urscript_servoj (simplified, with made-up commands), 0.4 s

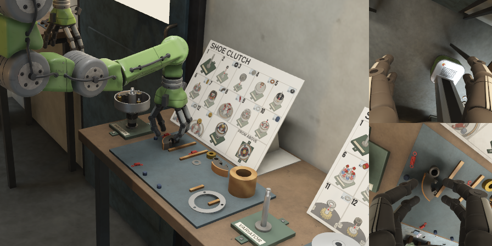R joints -10 -3 66 34 140 119 -152, 537 -116 54, 0 0 -100, 53 -85 0, 42, tips 19 -29 146, 18 29 146, -18 29 147, -18 -29 147. L joints 34 -11 80 45 62 -150 138, 442 438 168, 0 0 -100, 34 -94 0, 126, tips 18 74 147, 18 -74 147, -18 -74 147, -18 74 147. Torso joints 788. Base. Camera -272 -1279 762, 54 73 -43, 82 -57 5
right: servoj([-0.1793, -0.0607, 1.1443, 0.5950, 2.4382, 2.0684, -2.6475])
right: rq_move(170)
right: set_thumb([0.019, -0.029, 0.146])
right: set_index([0.018, 0.029, 0.146])
right: set_middle([-0.018, 0.029, 0.147])
right: set_ring([-0.018, -0.029, 0.147])
left: servoj([0.5863, -0.1911, 1.3877, 0.7873, 1.0763, -2.6197, 2.4076])
left: rq_move(0)
left: set_thumb([0.018, 0.074, 0.147])
left: set_index([0.018, -0.074, 0.147])
left: set_middle([-0.018, -0.074, 0.147])
left: set_ring([-0.018, 0.074, 0.147])
set_torso([0.788])
set_base([0.000, 0.000, 0.0000])

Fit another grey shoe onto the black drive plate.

right: servoj([-0.1781, -0.0676, 1.1393, 0.6054, 2.4494, 2.0592, -2.6341])
right: rq_move(169)
set_base([0.000, 0.000, 0.0002])
